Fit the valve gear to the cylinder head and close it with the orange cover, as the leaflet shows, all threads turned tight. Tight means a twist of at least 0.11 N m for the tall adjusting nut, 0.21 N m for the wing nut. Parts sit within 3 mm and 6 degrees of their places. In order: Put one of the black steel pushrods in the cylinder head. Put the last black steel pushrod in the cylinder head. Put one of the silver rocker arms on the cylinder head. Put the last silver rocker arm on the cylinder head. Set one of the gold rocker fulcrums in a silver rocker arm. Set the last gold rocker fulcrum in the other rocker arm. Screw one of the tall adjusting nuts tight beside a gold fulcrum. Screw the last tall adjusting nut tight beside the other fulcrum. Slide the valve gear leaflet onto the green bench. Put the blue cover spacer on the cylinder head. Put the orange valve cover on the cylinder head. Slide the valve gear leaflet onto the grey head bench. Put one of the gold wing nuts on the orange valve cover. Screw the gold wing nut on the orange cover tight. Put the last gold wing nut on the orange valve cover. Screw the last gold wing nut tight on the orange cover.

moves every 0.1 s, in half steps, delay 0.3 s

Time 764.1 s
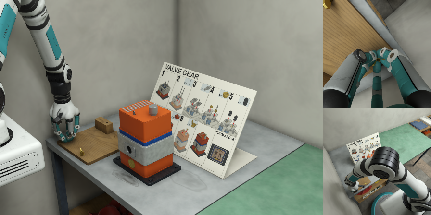C525 R413684576500600500440500580011t500491647i510496648m509512647r491512647l490497649e404535523

Rt500500499i501500499r499501499l499500499
Rt500496499i504499499m503504499r497504499l496499499
Rt500492499i507498499m505507499r494507499l492498499
Rt500489500i510497499m507509500r492510500l490497499
Rt500488500i511497499m507509500r493510500l489496499
Rt500488500i511497499m506508500r494509500l489496499
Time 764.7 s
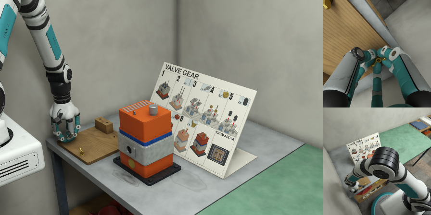C525 R413684576500600500440500580018t500487647i514495648m511515647r489515646l487496648e404535523

Ri508498500r497505501
Rm501502500r499502500
Rm499499500r500499500
Rr501498500
Rr502498500
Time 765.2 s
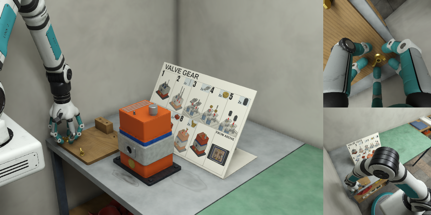C525 R413684576500600500439500580048t500471646i527491646m519526646r480527646l473491646e404535523

R501490497m499499500r502498500
R501476497
R501462497
R500450496
R499446498
R499452498
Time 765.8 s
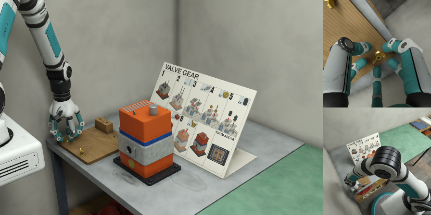C525 R413681576500600500439500580045t500470647i528491646m518525646r482525646l472491646e404533522

R499468498
R501484497
hold
hold
hold
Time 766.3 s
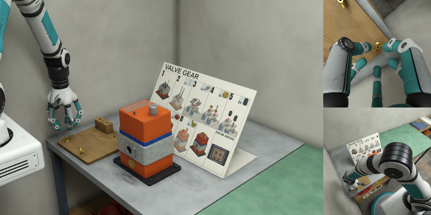C525 R413670576500600500440500580044t500470647i528491646m518525646r483524646l472491646e403526515

Rt500496500i504498500m502503500r497503500l496499500
R498500497t500493500i507497500m504506500r495506500l493498500
Rt500492500i508497500m505506500r495506500l492498500
hold
hold
hold
